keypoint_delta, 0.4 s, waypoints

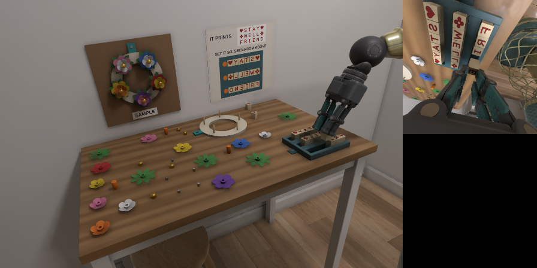R 340 366 681, -46 86 -19, 38 0 -92, 19. Base. Camera 1235, -4 46 89, 100 9 0

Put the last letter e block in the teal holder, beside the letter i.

R500513502504501490498501504 B500500500
